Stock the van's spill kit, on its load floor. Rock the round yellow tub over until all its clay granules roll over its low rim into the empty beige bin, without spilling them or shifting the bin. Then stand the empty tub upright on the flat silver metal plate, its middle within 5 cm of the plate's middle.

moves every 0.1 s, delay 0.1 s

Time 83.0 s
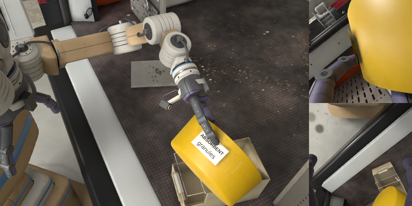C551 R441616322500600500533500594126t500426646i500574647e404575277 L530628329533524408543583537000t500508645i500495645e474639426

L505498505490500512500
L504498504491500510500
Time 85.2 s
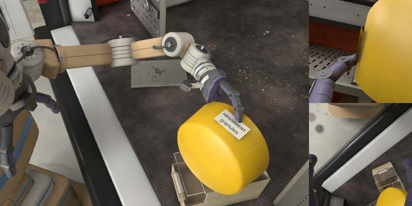C551 R441616322500600500533500594126t500426646i500574647e404576277 L543629342528489405480597483000t500507644i500495646e471653426

L503498507493500507500
L504499507493500508500
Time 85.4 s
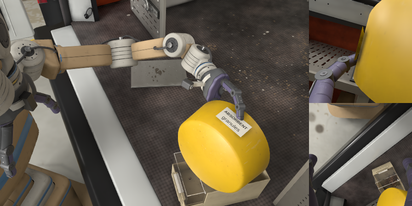C551 R441616322500600500533500594126t500426646i500574647e404576277 L544629343529486405475595479000t500507644i500495646e471654426

L505500508493500509500
L505501509492500510500
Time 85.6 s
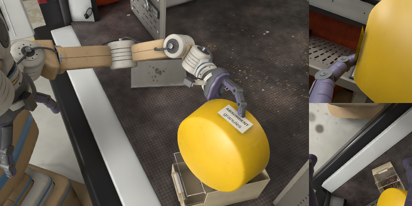C551 R441616322500600500533500594126t500426646i500574647e404576277 L545629345529483406470592474000t500507644i500495646e471655426

L505502510491500510500
L506502509492500509500
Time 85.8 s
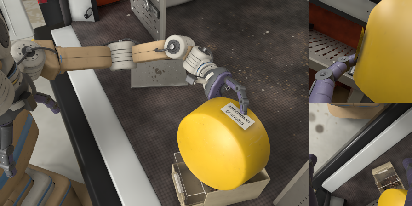C551 R441616322500600500533500594126t500426646i500574647e404576277 L547629347531480407464588469000t500507644i500495646e470657425

L505501507494500507500
L502500504496499504500
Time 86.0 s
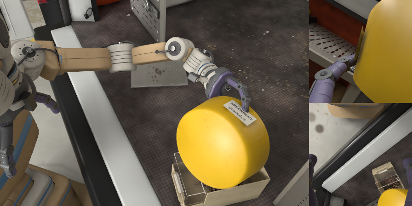C551 R441616322500600500533500594126t500426646i500574647e404576277 L549630349532477408458584464000t500507644i500495646e470658425

hold
hold
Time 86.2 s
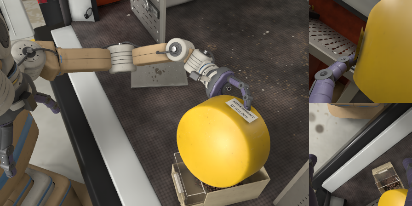C551 R441616322500600500533500594126t500426646i500574647e404576277 L549631351533475409456581462000t500507644i500495646e470659425

hold
hold
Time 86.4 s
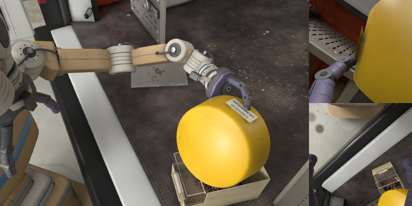C551 R441616322500600500533500594126t500426646i500574647e404576277 L550631351533475409456581461000t500507644i500495646e470659425

hold
hold
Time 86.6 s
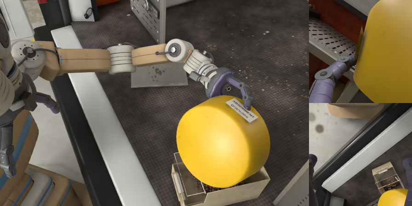C551 R441616322500600500533500594126t500426646i500574647e404576277 L550631351534475409456581461000t500507644i500495646e470659425

hold
hold
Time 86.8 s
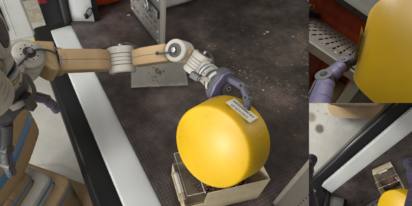C551 R441616322500600500533500594126t500426646i500574647e404576277 L550631351534475409456581461000t500507644i500495646e470659425

hold
hold
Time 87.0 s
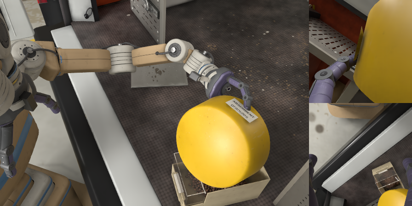C551 R441616322500600500533500594126t500426646i500574647e404576277 L549631351533475409456581461000t500507644i500495646e470659425

hold
hold
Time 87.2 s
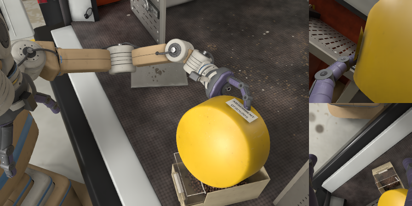C551 R441616322500600500533500594126t500426646i500574647e404576277 L549631351533475409456581461000t500507644i500495646e470659425

hold
hold
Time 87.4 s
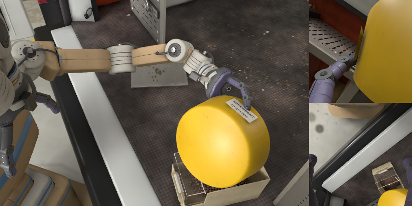C551 R441616322500600500533500594126t500426646i500574647e404576277 L549631351533475409456581461000t500507644i500495646e470659425

Lt500474484i500539470
hold
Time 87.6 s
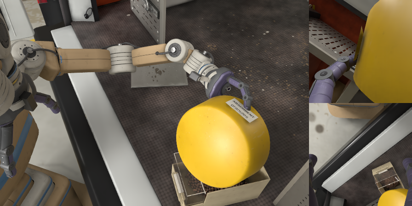C551 R441616322500600500533500594126t500426646i500574647e404576277 L549631351533475409456581461000t500507644i500495646e470659425

hold
hold
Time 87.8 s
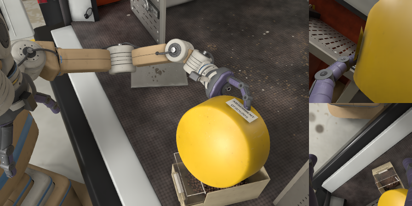C551 R441616322500600500533500594126t500426646i500574647e404576277 L549631351533475409456581461000t500507644i500495646e470659425

L494497506501500500500
L489496516502500498500
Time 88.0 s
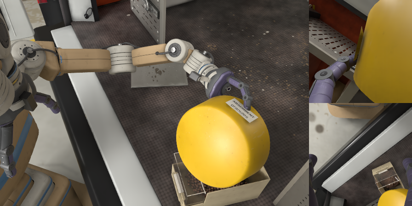C551 R441616322500600500533500594126t500426646i500574647e404576277 L549631351533475409456581461000t500507644i500495646e470659425

L483495528507499492500
L477495536513498486500
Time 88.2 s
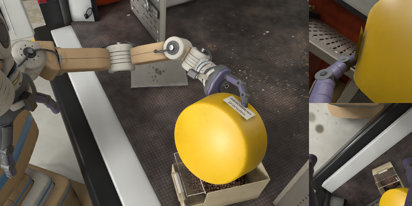C551 R441616322500600500533500594126t500426646i500574647e404576277 L548630354533476409457582462000t500507644i500495646e468660427

L474494540517496482500
L475495538518496480500
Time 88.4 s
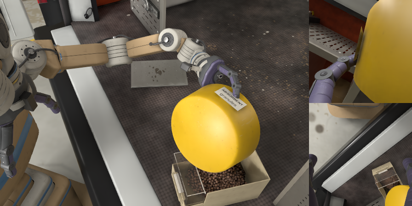C551 R441616322500600500533500594126t500426646i500574647e404576277 L543630362533481408466589470000t500507644i500495646e464658435

L475497538519495480500
L476498538519495481500
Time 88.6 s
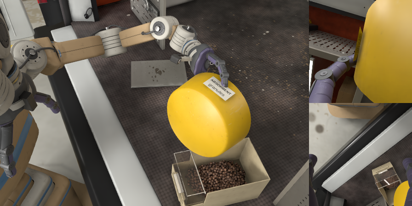C551 R440616322500600500533500594126t500426646i500574647e404576277 L538629370534489407481596481000t500507644i500495646e459654443

L475499539520495481500
L475500538520495482500e466475529
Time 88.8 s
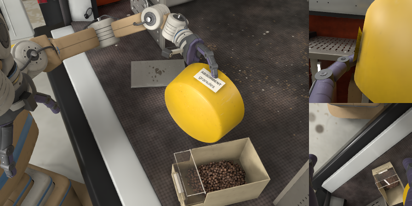C551 R441616322500600500533500594126t500426646i500574647e404576277 L534630378537497407495600494000t500507644i500495646e452650451

L475501534520496483500e470484520
L476503531519496484500e481502510
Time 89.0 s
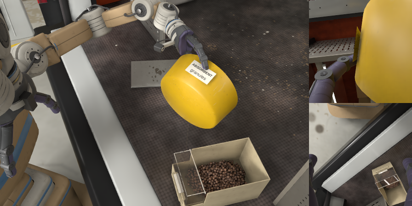C551 R441616322500600500533500594126t500426646i500574647e404576277 L529630387541505409508599509000t500507644i500495646e445644457

L476504533519496484500e487511505
L476506536521495484500e486513503
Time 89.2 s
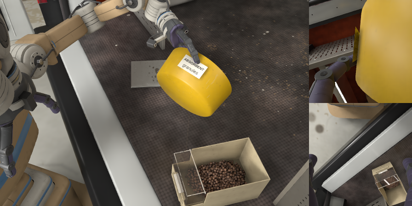C551 R440616322500600500533500594126t500426646i500574647e404575277 L524631393544513411519595523000t500507644i500495646e440644460

L475508536522495484500e485510504
R498499499 L475511536523495484500e482508506
